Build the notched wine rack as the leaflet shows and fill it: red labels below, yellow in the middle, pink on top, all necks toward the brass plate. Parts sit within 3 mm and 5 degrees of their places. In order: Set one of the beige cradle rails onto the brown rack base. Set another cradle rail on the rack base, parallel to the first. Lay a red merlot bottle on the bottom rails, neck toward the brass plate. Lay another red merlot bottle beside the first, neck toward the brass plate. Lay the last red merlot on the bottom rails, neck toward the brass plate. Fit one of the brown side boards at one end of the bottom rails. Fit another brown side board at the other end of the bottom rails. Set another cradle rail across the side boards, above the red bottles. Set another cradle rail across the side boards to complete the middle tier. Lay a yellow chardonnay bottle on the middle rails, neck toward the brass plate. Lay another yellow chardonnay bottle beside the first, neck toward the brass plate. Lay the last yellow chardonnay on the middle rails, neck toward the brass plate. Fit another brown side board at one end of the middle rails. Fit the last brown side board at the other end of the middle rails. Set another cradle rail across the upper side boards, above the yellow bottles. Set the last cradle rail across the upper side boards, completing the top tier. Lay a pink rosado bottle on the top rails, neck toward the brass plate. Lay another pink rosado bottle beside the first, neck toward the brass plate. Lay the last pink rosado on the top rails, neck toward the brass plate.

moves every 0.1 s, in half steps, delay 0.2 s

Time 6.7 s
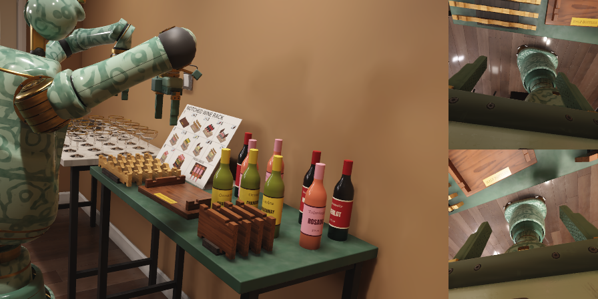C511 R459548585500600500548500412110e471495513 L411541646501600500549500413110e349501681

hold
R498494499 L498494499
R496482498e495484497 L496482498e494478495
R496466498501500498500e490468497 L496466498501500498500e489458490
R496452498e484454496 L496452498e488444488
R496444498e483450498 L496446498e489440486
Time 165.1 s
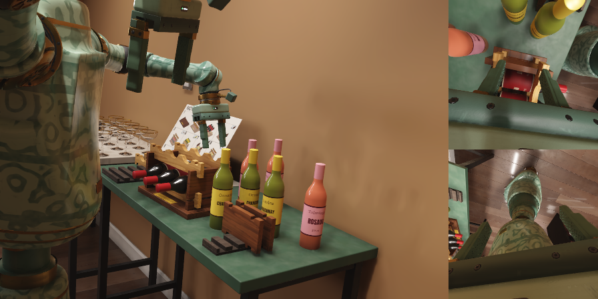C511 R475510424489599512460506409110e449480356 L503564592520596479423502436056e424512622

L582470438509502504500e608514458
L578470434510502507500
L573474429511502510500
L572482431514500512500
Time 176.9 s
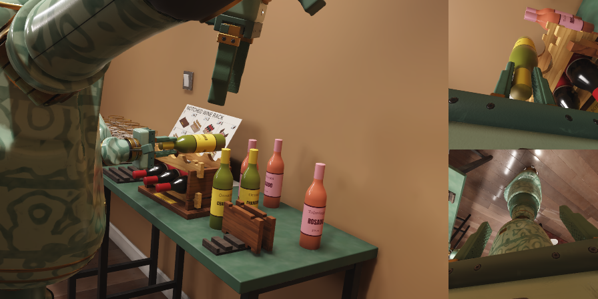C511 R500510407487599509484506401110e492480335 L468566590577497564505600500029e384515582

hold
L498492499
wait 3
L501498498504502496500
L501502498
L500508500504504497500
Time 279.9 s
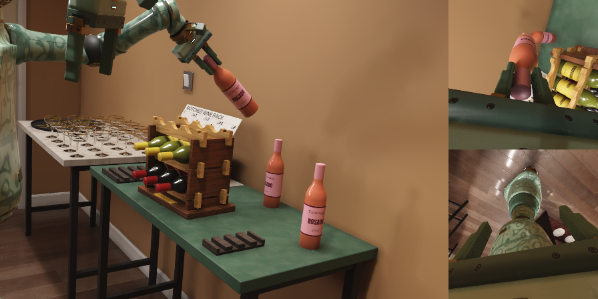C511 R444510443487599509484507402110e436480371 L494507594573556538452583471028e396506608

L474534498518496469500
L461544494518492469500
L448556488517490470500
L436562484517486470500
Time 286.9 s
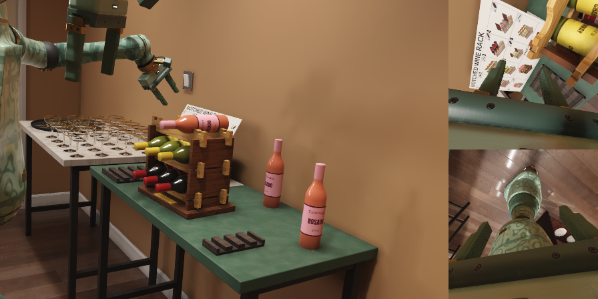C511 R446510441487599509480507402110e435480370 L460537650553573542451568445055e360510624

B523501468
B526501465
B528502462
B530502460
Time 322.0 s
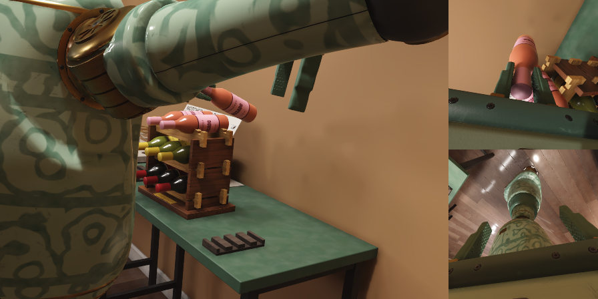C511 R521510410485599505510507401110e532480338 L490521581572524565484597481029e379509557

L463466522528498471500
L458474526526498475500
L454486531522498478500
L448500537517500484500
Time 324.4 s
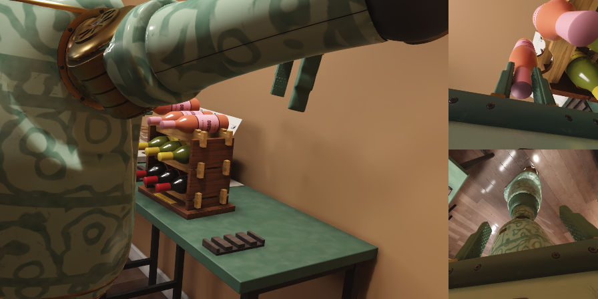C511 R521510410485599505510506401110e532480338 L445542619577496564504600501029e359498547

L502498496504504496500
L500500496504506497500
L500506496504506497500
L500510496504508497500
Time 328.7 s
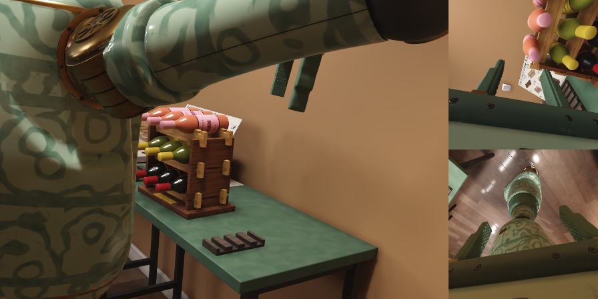C511 R521510409485599505510507401110e532480338 L419544600581496558504600500059e350485537

hold
hold
hold
hold
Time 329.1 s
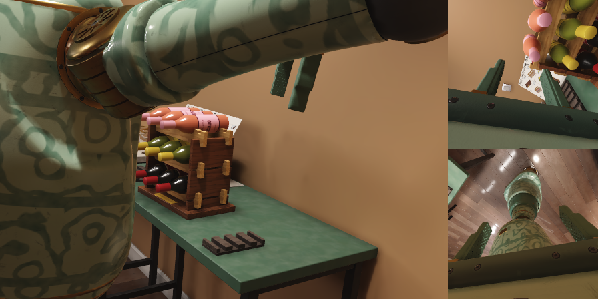C511 R521510409485599505510507401110e532480338 L419544600581496558504600500059e350485537

hold
hold
hold
hold
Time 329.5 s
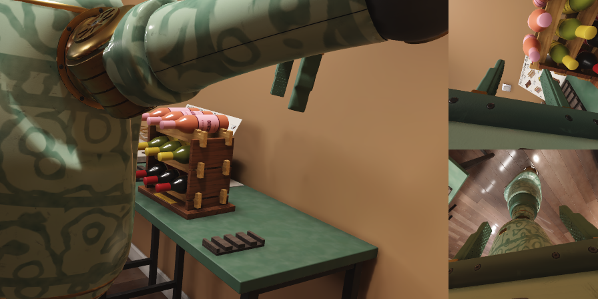C511 R521510409485599505510507401110e532480338 L419544600581496558504600500059e350485537

done
